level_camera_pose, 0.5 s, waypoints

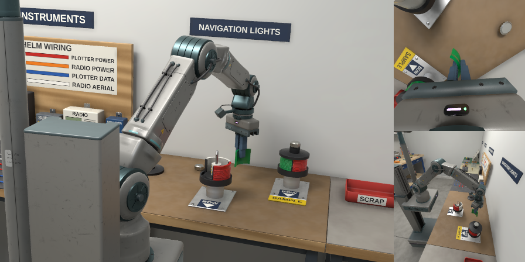R 161 512 1511, 1 100 0, -59 0 81, 6. Camera 601, 1 28 96, 100 -4 0
R540628628501600500441500581006

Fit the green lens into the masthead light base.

R525601608501600500406500534006
